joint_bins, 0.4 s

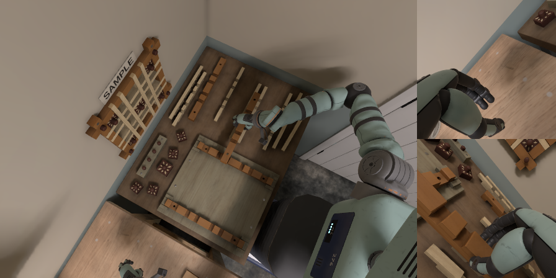R joints 27 66 -39 118 56 -74 76, 454 -286 80, 1 0 -100, 100 3 1, 23, tips 13 22 104, 18 57 105, 3 58 105. L joints 34 60 -28 94 69 -74 51, 545 358 111, 0 0 -100, -100 0 0, 25, tips 12 -20 104, 18 -58 105, 4 -58 105. Torso joints 313. Base. Camera 410 89 1091, 13 -25 -96, -88 -48 0

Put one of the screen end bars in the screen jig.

131 92 108 170 116 50 192 26 128 128 128 128 128 128 128 128 128 128 128 128 128 128 128 128 79 128 128 128 128 128 128 128 128 128 128 128 128 128
